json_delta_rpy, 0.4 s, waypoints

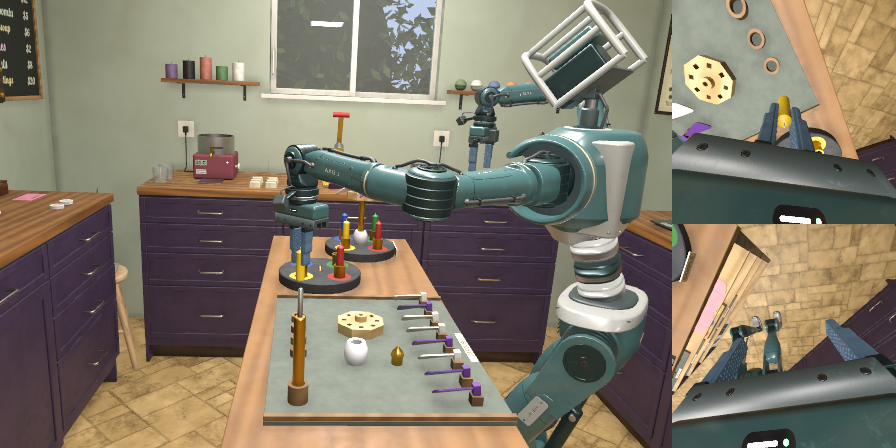R 383 -291 1140, 0 0 -100, 0 -100 0, 110. L 456 492 1008, -2 1 -100, 100 -7 -2, 16. Base. Camera -249 1377 1368, 56 -80 -24, -81 -58 4

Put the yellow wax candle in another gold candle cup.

{"right": {"position": {"x": -0.1, "y": -0.2, "z": -0.5}, "rotation": {"roll": 0.1, "pitch": 0.0, "yaw": 0.0}}, "left": {"position": {"x": 94.4, "y": -121.3, "z": 15.6}, "rotation": {"roll": 0.0, "pitch": -0.4, "yaw": 0.0}, "grip": 0.00}}
